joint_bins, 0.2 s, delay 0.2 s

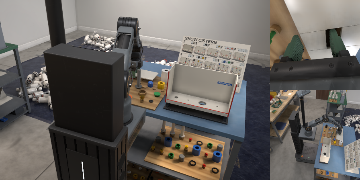R joints -12 51 78 0 51 -75, 598 110 44, 0 0 -100, 100 -5 0, 61. Torso joints 483. Base. Camera -730 -365 701, 83 29 -48, 35 -94 3

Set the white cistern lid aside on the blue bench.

128 128 128 128 128 128 95 128 128 128 128
